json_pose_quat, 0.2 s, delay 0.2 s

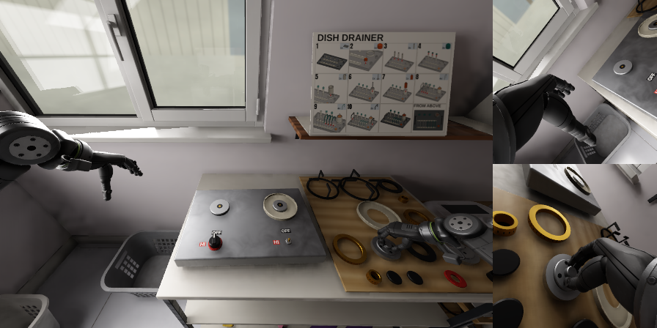R 562 -389 821, 1 1 -100, 54 84 1, 19, tips 12 23 105, 20 54 106, 6 55 106, -8 34 55, -18 33 50. L 387 417 1086, 0 0 -100, -100 0 0, 81, tips 13 10 103, 18 -89 104, 3 -90 105, -11 -90 102, -24 -88 86. Base. Camera 138 21 1376, 81 19 -56, 23 -97 0
{"right": {"position": [0.562, -0.389, 0.821], "rotation": [0.003, 0.280, 0.960, 0.005], "gripper": 0.019, "thumb": [0.012, 0.023, 0.105], "index": [0.020, 0.054, 0.106], "middle": [0.006, 0.055, 0.106], "ring": [-0.008, 0.034, 0.055], "little": [-0.018, 0.033, 0.050]}, "left": {"position": [0.387, 0.417, 1.086], "rotation": [0.001, 0.707, -0.707, 0.000], "gripper": 0.081, "thumb": [0.013, 0.010, 0.103], "index": [0.018, -0.089, 0.104], "middle": [0.003, -0.090, 0.105], "ring": [-0.011, -0.090, 0.102], "little": [-0.024, -0.088, 0.086]}, "base": [0.000, 0.000, 0.000]}

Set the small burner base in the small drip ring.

{"right": {"position": [0.561, -0.389, 0.819], "rotation": [0.003, 0.280, 0.960, 0.006], "gripper": 0.002, "thumb": [0.014, 0.034, 0.102], "index": [0.019, 0.047, 0.104], "middle": [0.005, 0.049, 0.104], "ring": [-0.008, 0.034, 0.054], "little": [-0.017, 0.033, 0.049]}, "left": {"position": [0.387, 0.416, 1.086], "rotation": [0.002, 0.707, -0.707, 0.000]}}
